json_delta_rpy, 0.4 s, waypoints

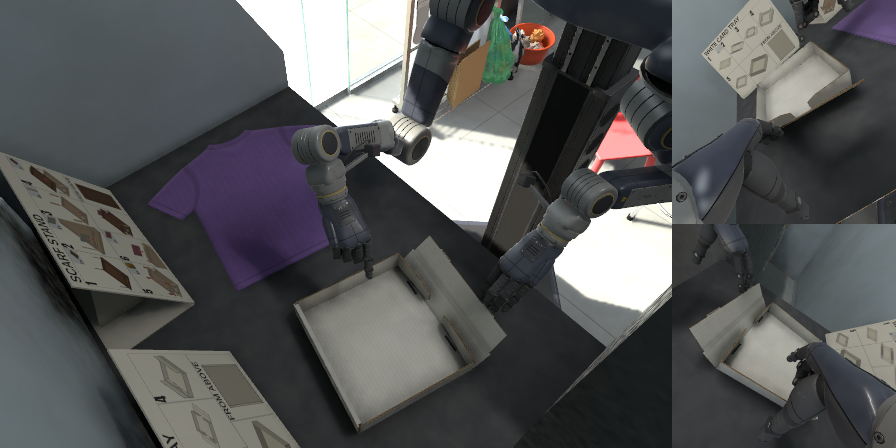R 495 -57 880, 0 0 -100, 23 97 0, 72, tips 15 -12 123, 15 106 124, 6 44 75, -10 40 66, -21 39 60. L 299 175 837, 4 0 -100, -100 6 -4, 96, tips 15 12 123, 21 -106 124, 5 -106 125, -12 -107 122, -28 -104 103. Base. Camera 841 357 1738, -34 -47 -82, -77 64 -4

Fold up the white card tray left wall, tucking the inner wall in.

{"right": {"position": {"x": 3.4, "y": 10.2, "z": -1.8}, "thumb": {"thumb_x": -0.1, "thumb_y": 0.0, "thumb_z": 0.0}, "index": {"index_x": 0.1, "index_y": 0.4, "index_z": -0.1}, "middle": {"middle_x": 0.0, "middle_y": 0.1, "middle_z": 0.0}, "ring": {"ring_x": -0.1, "ring_y": 0.0, "ring_z": -0.7}, "little": {"little_x": -0.1, "little_y": 0.3, "little_z": -0.2}}, "left": {"position": {"x": -1.3, "y": 0.4, "z": -3.1}, "rotation": {"roll": 0.0, "pitch": -0.6, "yaw": 0.0}, "thumb": {"thumb_x": 0.1, "thumb_y": -0.1, "thumb_z": 0.2}, "index": {"index_x": 0.1, "index_y": -1.1, "index_z": 0.1}, "middle": {"middle_x": -0.3, "middle_y": -0.2, "middle_z": 0.2}, "ring": {"ring_x": 0.0, "ring_y": 0.0, "ring_z": -0.3}, "little": {"little_x": -0.3, "little_y": -0.6, "little_z": -0.4}}}
